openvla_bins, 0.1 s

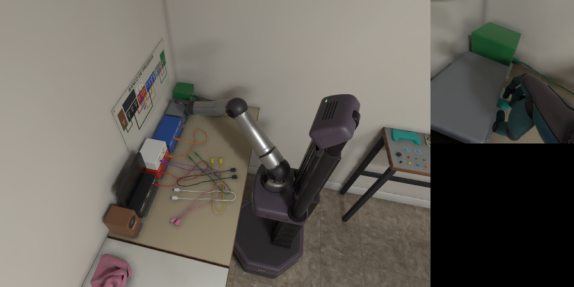R -179 -191 1682, -34 49 80, 26 -77 59, 13, tips 16 27 106, 17 68 108, 6 43 71, -10 41 62, -21 40 56. Base. Camera 1220, 0 -63 -78

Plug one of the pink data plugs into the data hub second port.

134 127 119 128 128 128 36 128 128 128 128 128 128 128 128 129 128 128 128 128 128 128 128 128 128
